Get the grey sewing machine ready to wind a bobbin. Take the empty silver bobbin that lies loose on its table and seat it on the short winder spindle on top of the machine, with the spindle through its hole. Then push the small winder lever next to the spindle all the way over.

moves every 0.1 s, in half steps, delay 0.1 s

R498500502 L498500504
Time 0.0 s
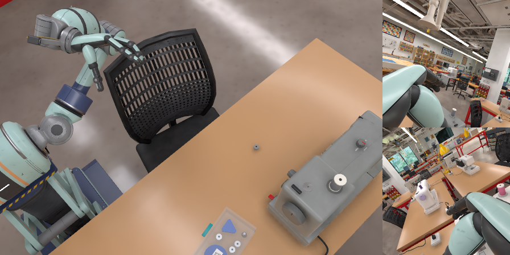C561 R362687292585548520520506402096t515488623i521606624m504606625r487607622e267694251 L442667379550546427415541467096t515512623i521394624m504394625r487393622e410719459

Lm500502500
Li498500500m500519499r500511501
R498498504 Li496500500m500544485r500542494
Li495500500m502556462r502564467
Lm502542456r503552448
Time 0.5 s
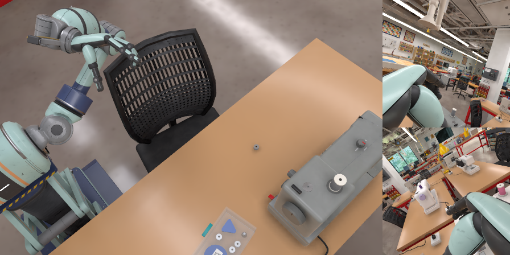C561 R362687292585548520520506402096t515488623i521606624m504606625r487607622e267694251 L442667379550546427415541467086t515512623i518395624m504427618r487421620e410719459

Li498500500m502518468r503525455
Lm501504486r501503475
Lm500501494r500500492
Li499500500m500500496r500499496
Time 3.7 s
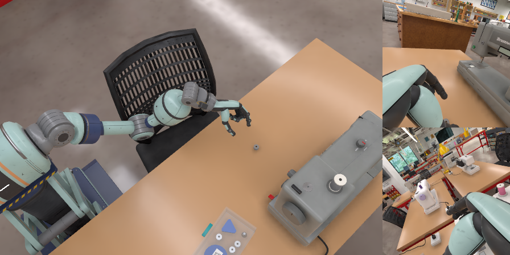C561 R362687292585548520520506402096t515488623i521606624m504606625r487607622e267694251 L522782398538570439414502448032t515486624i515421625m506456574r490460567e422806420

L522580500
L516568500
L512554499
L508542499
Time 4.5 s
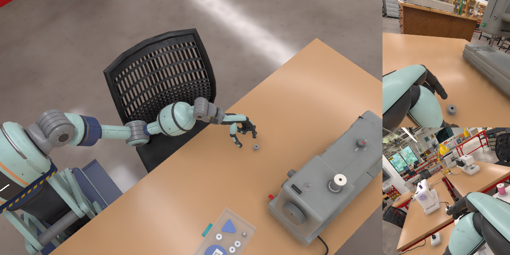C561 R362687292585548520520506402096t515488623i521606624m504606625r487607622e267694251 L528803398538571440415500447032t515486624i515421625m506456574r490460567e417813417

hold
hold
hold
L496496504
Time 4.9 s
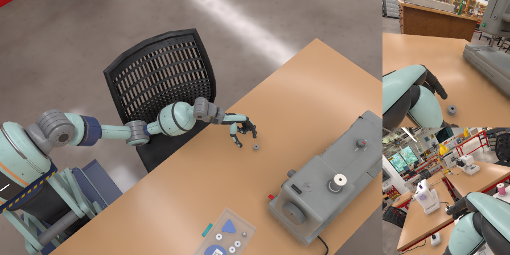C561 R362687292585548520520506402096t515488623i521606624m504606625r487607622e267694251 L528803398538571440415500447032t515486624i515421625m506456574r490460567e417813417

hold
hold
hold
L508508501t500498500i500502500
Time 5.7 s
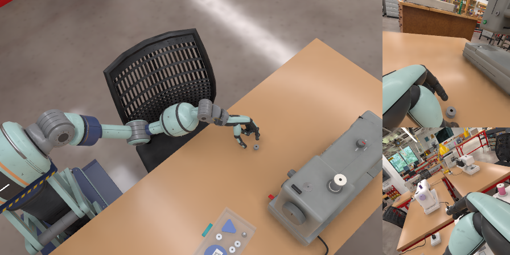C561 R362687292585548520520506402096t515488623i521606624m504606625r487607622e267694251 L532807397538571440415500447026t515482624i515425625m506456574r490460567e418812417

L519528492500498502500t500498500i500502500r500500499
L511522495t500493499i500507499m500500498r500500498
L504516496t500499500i500501500m500501500r500500499
Lt500496499i500504499
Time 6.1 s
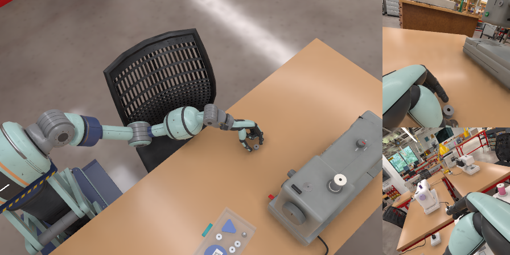C561 R362687292585548520520506402096t515488623i521606624m504606625r487607622e267694251 L536812396537571440416500446018t515477624i516430625m506456573r490460565e420811415

Lt500502501i500498501m500500501r500500501
Lt499500500i499500500
Lt499497501i499502501
L498500500t499496500i499504500
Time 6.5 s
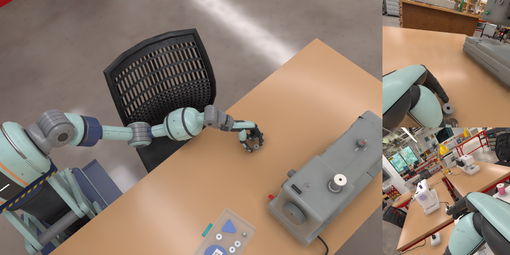C561 R362687292585548520520506402096t515488623i521606624m504606625r487607622e267694251 L536813395537571440416500446018t516476624i515430625m506457574r490460566e420811414

Lt500495500i500505500
Lt500494500i501507500
hold
Lt499496500i500506500
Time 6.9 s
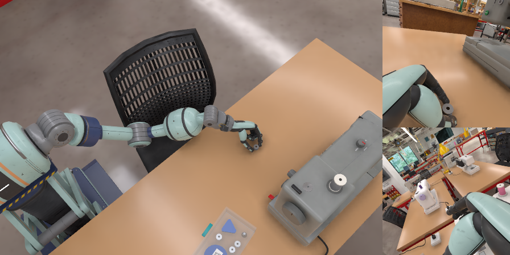C561 R362687292585548520520506402096t515488623i521606624m504606625r487607622e267694251 L536813395538571440416500446009t516470625i516435626m506457574r490460566e420811414

Lt499495500i500506500
Lt499498499i500503499
Lt500493498i501507498m500500499r500500499
Lt501487496i502512496m500500497r500500497
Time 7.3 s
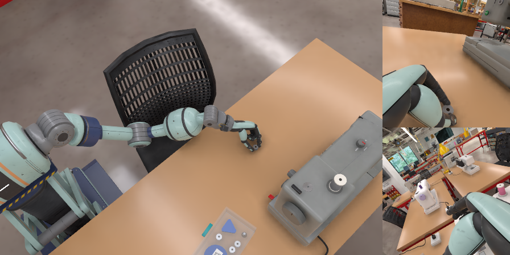C561 R362687292585548520520506402096t515488623i521606624m504606625r487607622e267694251 L536813395537571440416500446007t516469625i516438626m506457574r490460566e420811414

Lt501486496i502513496
Lt500488496i501511496m500500497r500500497
Lt500493498i501506498m500500497r500500497
Lm500500497
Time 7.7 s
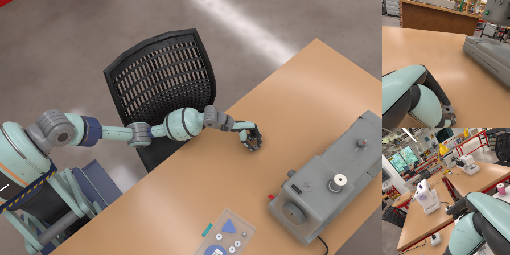C561 R362687292585548520520506402096t515488623i521606624m504606625r487607622e267694251 L536813395537571440416500446005t516468624i515440625m506456571r490460563e420811414

Lt500494498m500500497r500500497
Lm500500497
Lt499494498m500500497r500499498
R498492502e507504491 L498492502e509488493
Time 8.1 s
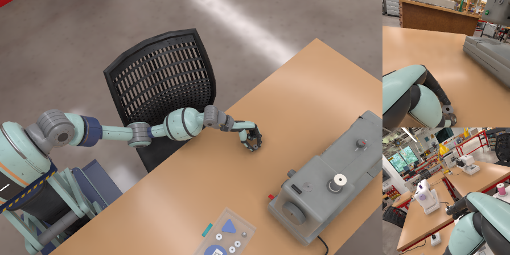C561 R362687292585548520520506402096t515488623i521606624m504606625r487607622e267694251 L536813395537571440416500446006t516468624i516439625m506456567r490460559e420811414

R498478502e507492491 L498480502e509476493
R498464504e507478491 L500464502e509462493
R498454504e509470491 L498454502e511454491
R498448504e509466491 L498446502e511450491
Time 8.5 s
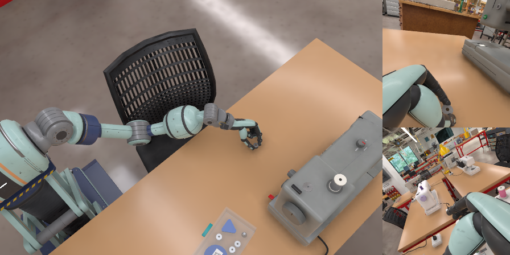C561 R362681292585548520520506402096t515488623i521606624m504606625r487607622e267690251 L537808395537571441416500446006t515468624i516439625m507456566r490459559e420808414

R498450502e509466491 L498448502e511450491
R498454502e509468489 L498454502e509452491
R498454502e509468489 L498456502e509452489
R498454504e507468489 L498456502t501493498i500506498r500499499e509452489
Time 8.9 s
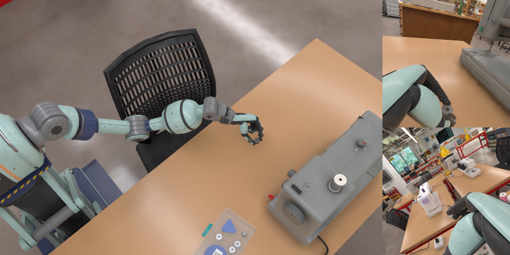C561 R362671292585548520520506402096t515488623i521606624m504606625r487607622e267681251 L536798395537571441416500446006t515468624i516439625m507456566r490459559e420798415

R498456504e507468491 L498456502e509452491
R498460504e507470489 L498460502e509454491
R498458504e507470489 L498458502e509454489
R498456502e509470489 L498458502e509454489
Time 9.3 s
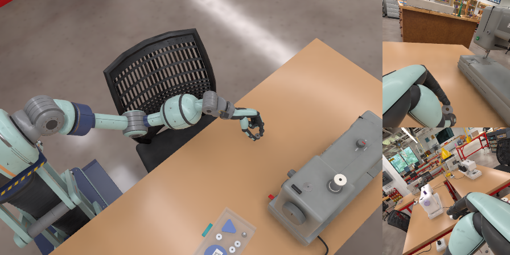C561 R362662292585548520520506402096t515488623i521606624m504606625r487607622e267672252 L536789395537571441416500446006t516468624i515439625m507456566r490458558e420789415

R498458502e509470489 L498458502e509454489
R498460504e507470489 L498460502e509454489
R498464504e507472487 L498466502e507456489
R498476504e507482487 L498476502e505464488
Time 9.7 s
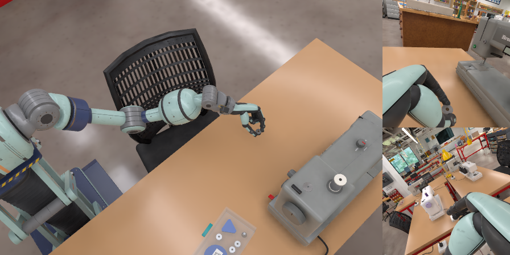C561 R362654292585548520520506402096t515488623i521606624m504606625r487607622e267663252 L536780395537571440416500446006t516468624i515439625m507456566r490458558e420781415

hold
R498498502
hold
hold
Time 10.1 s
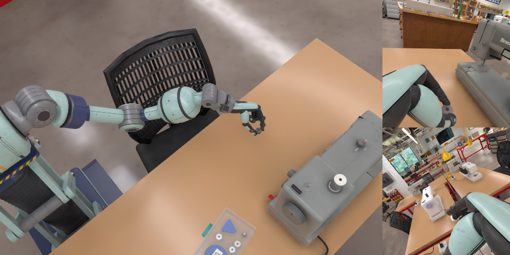C561 R362652292585548520520506402096t515488623i521606624m504606625r487607622e267659251 L536779395537571440416499446006t516468624i515439625m507456566r490458558e419777414

hold
L499482494
L502464482
L507444469500502500500
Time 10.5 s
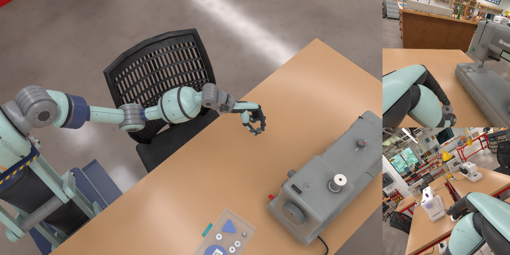C561 R362652292585548520520506402096t515488623i521606624m504606625r487607622e267659251 L537776394537571440416500446006t516468624i515439625m507456566r490458558e420776414

L510432459500504500500
L513418451500508498500
L513410445500510498500
L514406441500512498500i501507498
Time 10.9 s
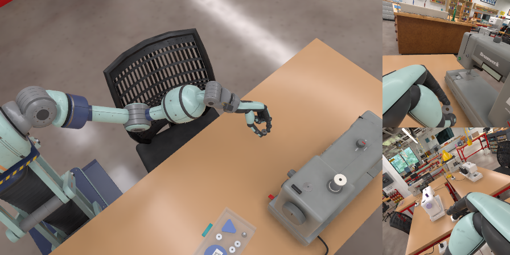C561 R362652292585548520520506402096t515488623i521606624m504606625r487607622e267659251 L539762384536571439413500450006t516468624i515439625m507456566r490458558e427771411

L516408437500514500500t501492498i501509497m500499499
L519412431500514500500t501490498i501510497m500499498r499500499
L519418427500514498500t501489497i502511496r499499499
L520430418500512498500t501487496i502512496m500500498
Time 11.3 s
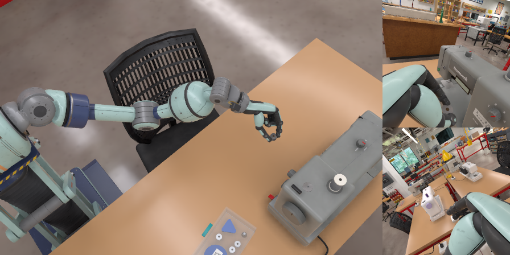C561 R362652292585548520520506402096t515488623i521606624m504606625r487607622e267659251 L543743370530571437409501458006t516468624i516439625m507455564r490458557e437759406

L520442414500512498500t501486496i502514496r500499499
L520460412500512498500i502513496
L520476418500510498500
L517492427500506498500
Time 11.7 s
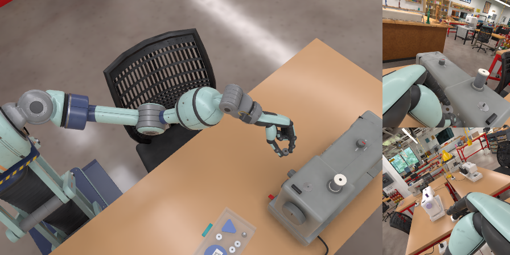C561 R362652292585548520520506402096t515488623i521606624m504606625r487607622e267659251 L548733352525572435406502466005t516468624i515440625m507455563r490456556e445747395

L512502439500504498500
L508506455t501489497i502512496
L503506468t500493498i501507498
L500504484498500500500t500494498i501506498m500500501r500501500
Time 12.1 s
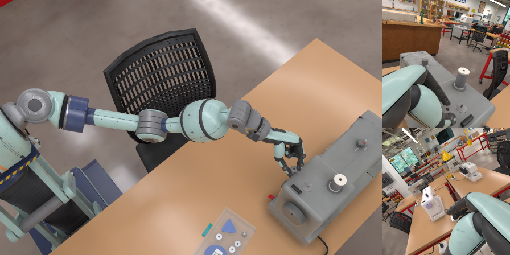C561 R362652292585548520520506402096t515488623i521606624m504606625r487607622e267659251 L551733340523572435405503469005t516468624i516440625m507455563r490456556e446742386

Lr500501501
Lm500500502
Lr500500501
hold
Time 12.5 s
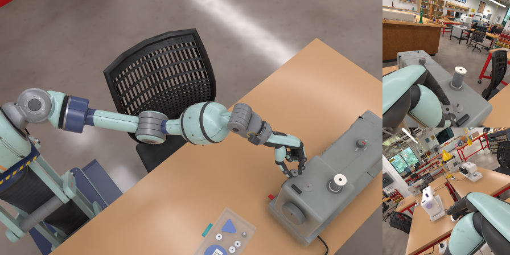C561 R362652292585548520520506402096t515488623i521606624m504606625r487607622e267659251 L552734338523572434405502469006t516468624i516439625m507455564r490457557e446742385

hold
L507498495
L517500488
L524502480
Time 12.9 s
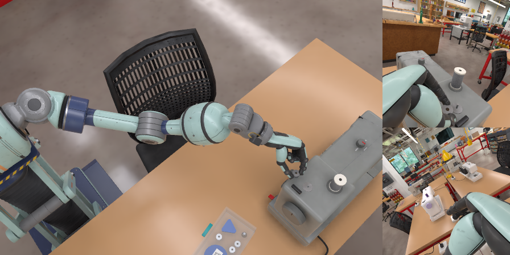C561 R362652292585548520520506402096t515488623i521606624m504606625r487607622e267659251 L553734337523571434405503469006t516468624i516439625m507455565r490457557e447741384

L526502478
L522504478i501507498
L518506484t500492498i501508498
L507508491t500493498i501507498m500500499
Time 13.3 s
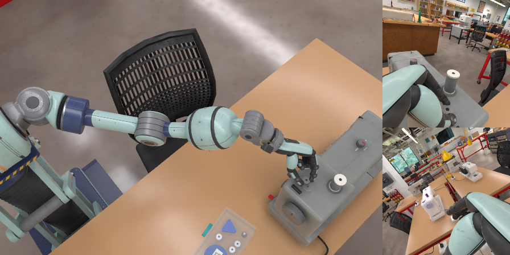C561 R362652292585548520520506402096t515488623i521606624m504606625r487607622e267659251 L560735332523572434405502469006t516468624i516439625m507455565r490457557e448733379

L500508498t500494499i501506499
Li501506498
L494502503m500500501
hold
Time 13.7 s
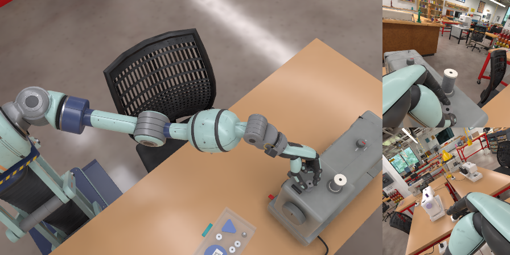C561 R362652292585548520520506402096t515488623i521606624m504606625r487607622e267659251 L561736331523572434405502469006t516469624i516439625m507455564r490457557e449729377

hold
L491500505
L491502505
L491508505
L491512505
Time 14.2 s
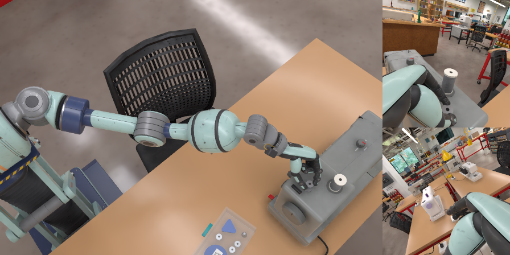C561 R362652292585548520520506402096t515488623i521606624m504606625r487607622e267659251 L561737331523572434405502469006t516469624i516439625m507455565r490457557e449729377

L491512505
L491512505
L492510503
L490508503t500495499i500504499r500500501
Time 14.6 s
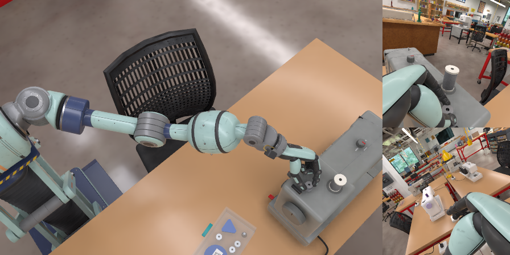C561 R362652292585548520520506402096t515488623i521606624m504606625r487607622e267659251 L561739331523572434405502469006t516469625i516439625m507455565r490457557e448731377

Lt500498500i500501500r500500501
Lt500501500i501500500r500500499
Li500500499r500500499
Lt499502500i500500499
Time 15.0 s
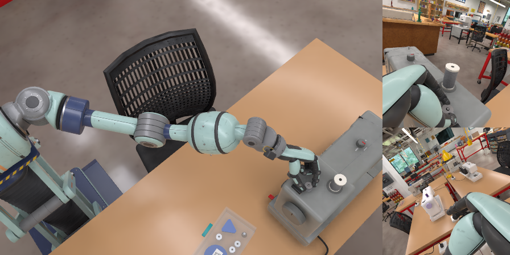C561 R362652292585548520520506402096t515488623i521606624m504606625r487607622e267659251 L561740331523571434405503469007t516468625i516438626m507455565r490457558e448732377

Lt499502500i499499500
Lt499505500i500497500
Lt499507500i500495500
Lt499508500i500497500
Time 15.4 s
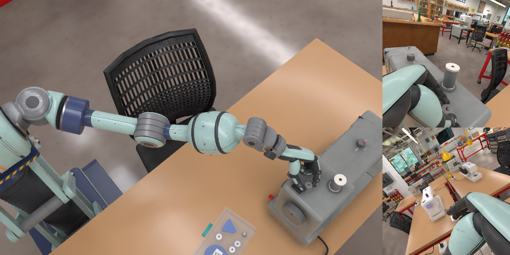C561 R362652292585548520520506402096t515488623i521606624m504606625r487607622e267659251 L561740331523571434405502469008t517469624i515436625m507455565r490457557e448732377

L492500503t498508500
R498498504 Lt498508501
Lt498508501
hold
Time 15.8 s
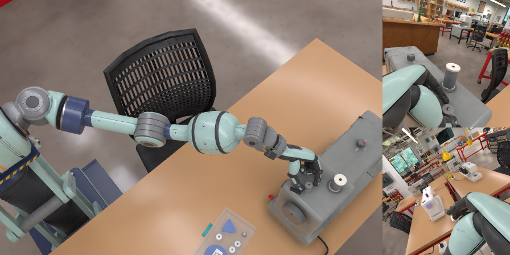C561 R362652292585548520520506402096t515488623i521606624m504606625r487607622e267659251 L561740331523571434405502469013t516473623i515433625m507455565r490457557e448732378

hold
L488486501
L482474500t498507501
L470472499t500507502
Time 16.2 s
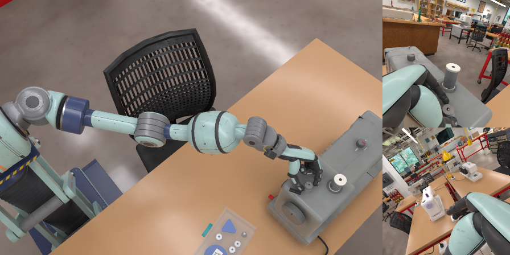C561 R362652292585548520520506402096t515488623i521606624m504606625r487607622e267659251 L561740331523572434405502469015t514474624i515433625m507455565r490457557e448732378

L458482500t502503501
L453492504t501497500m500500502r500501502
L453498504t501494499m500501505r500501505
L453504504i500499500m500501506r500502506
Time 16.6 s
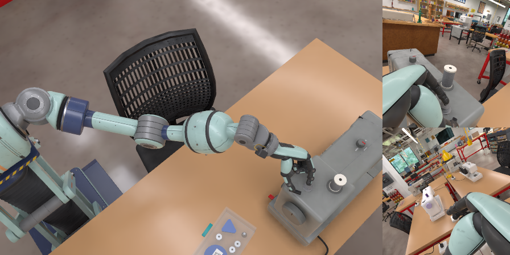C561 R362652292585548520520506402096t515488623i521606624m504606625r487607622e267659251 L555736330524572434405503469020t515479625i515433625m507455565r490458557e447739379

L456510502m499499504r500501505
L470516503m499499503r500501504
L484520502m500500502
L488514497m500501503r500500502
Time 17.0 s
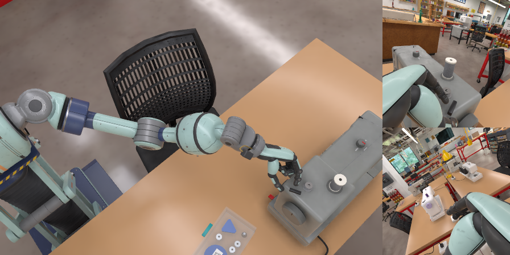C561 R362652292585548520520506402096t515488623i521606624m504606625r487607622e267659251 L547738330524572434405503469016t515475624i515432625m506456571r490459564e444748382

L487508491m500500502
L487500487m500500502
L487498487
L491498489
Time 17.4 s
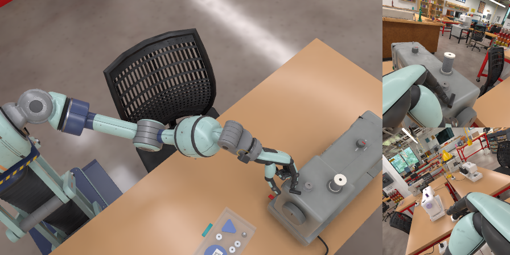C561 R362652292585548520520506402096t515488623i521606624m504606625r487607622e267659251 L545740328523571434405502469016t515475624i515432625m506456574r490459566e443750382

L493500491
L495500491i500502500
hold
hold
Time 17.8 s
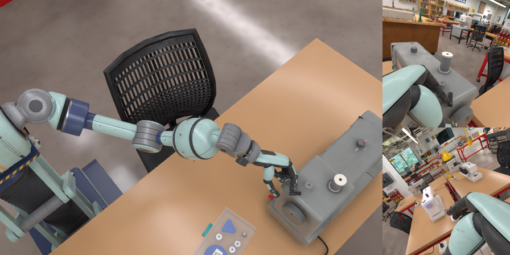C561 R362652293585548520520506402096t515488623i521606624m504606625r487607622e267659251 L544740327524572434405503468016t515475624i514430625m506456574r490459566e443750381

Li501504500
L496500496t500502500i501501500
L496488500t500506500i501497500
L495472508t500509500i501492500
L490454525t500511500i501488500e512472503
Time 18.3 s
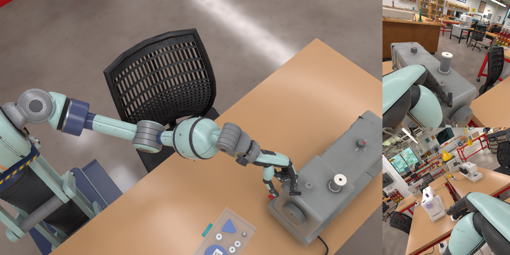C561 R362652293585548520520506402096t515488623i521606624m504606625r487607622e267659251 L544739327524572434405502469021t515478624i515428626m506456574r490459566e443750381

L484448545t500511500i500487500
L480442560t500510500i500490500
L478442566t500507500
L478446562
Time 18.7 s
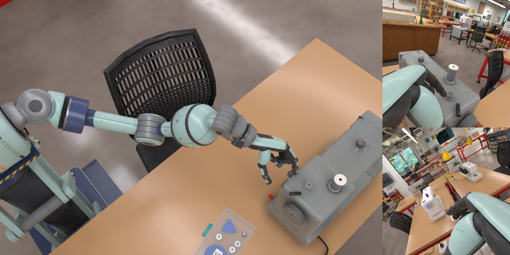C561 R362652293585548520520506402096t515488623i521606624m504606625r487607622e267659251 L541728336524571434405503469041t515491624i515414626m506456574r490459566e444747386

L481456552
L484464543
L487472533
L492482521
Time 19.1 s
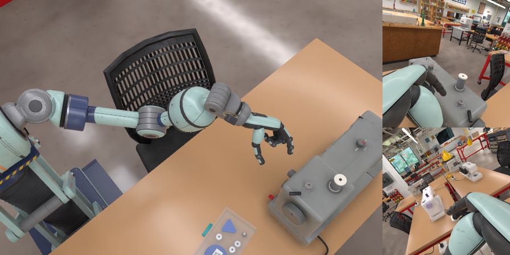C561 R362652292585548520520506402096t515488623i521606624m504606625r487607622e267659251 L537719346523572434405503469043t515493624i515413626m506456574r490459566e446744391

hold
hold
hold
hold
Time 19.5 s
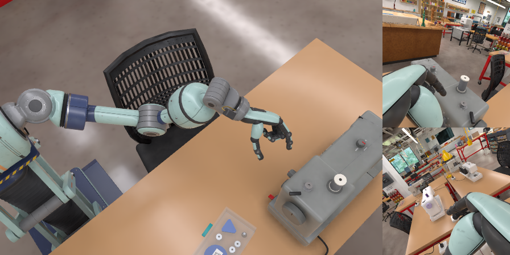C561 R362652292585548520520506402096t515488623i521606624m504606625r487607622e267659251 L537718348523572434405503469043t515493624i515413626m506456574r490459566e446743392

hold
R498498504 L496500504
hold
hold
hold
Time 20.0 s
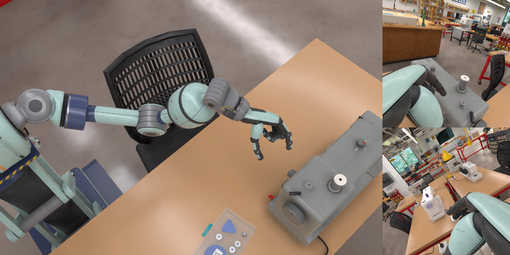C561 R362652292585548520520506402096t515488623i521606624m504606625r487607622e267659251 L537718348523572434405503469043t515493624i515413626m506456574r490459566e446744393

L498500502
hold
hold
hold
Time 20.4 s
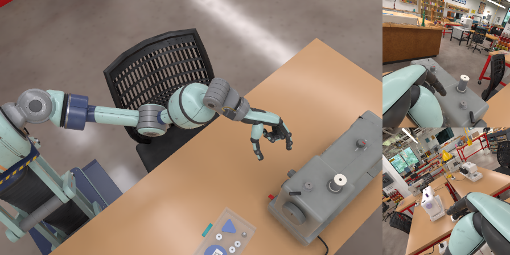C561 R362652292585548520520506402096t515488623i521606624m504606625r487607622e267659251 L537718348523572434405503469043t515493624i515413626m506456574r490459566e446744392

hold
hold
hold
hold
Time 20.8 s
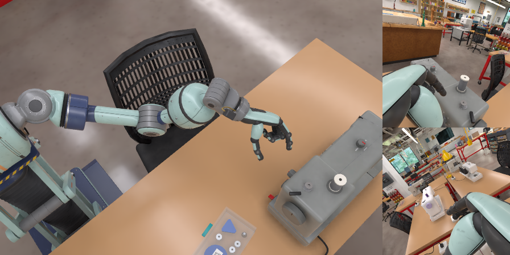C561 R362652292585548520520506402096t515488623i521606624m504606625r487607622e267659251 L537718348523572434405503469043t515493624i515413626m506456574r490459566e446744392

done
